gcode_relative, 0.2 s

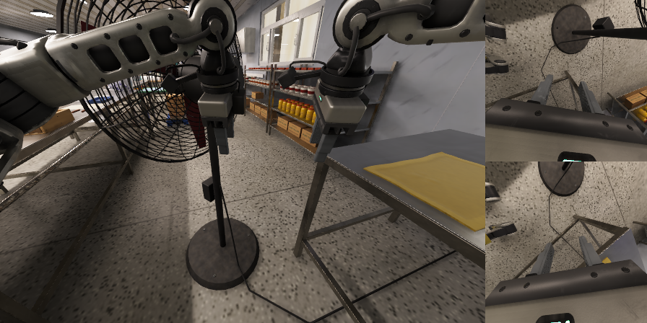R 469 -88 179, 28 0 -96, 96 2 28, 50. L 467 113 180, 28 1 -96, 96 1 28, 50. Base. Head 10 30. Camera 129 16 326, 85 15 -50, 17 -98 0

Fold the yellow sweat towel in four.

M100 (base) 12.8 -0.7 -7.3
